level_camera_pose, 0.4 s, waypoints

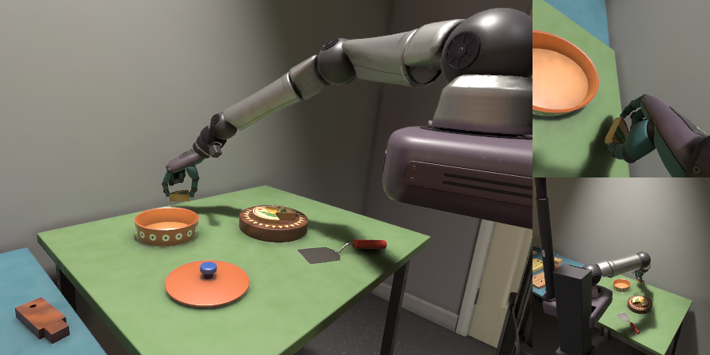R -233 290 935, -7 98 20, -97 -2 -23, 33, tips 15 14 124, 15 80 125, 6 45 63, -10 42 56, -22 41 51. Base. Camera 354, 2 24 97, 100 -7 0
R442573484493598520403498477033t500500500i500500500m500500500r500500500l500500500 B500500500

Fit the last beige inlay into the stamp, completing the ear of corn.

R456566480506598518406499534018t500515498i501486498r500501499l501499500
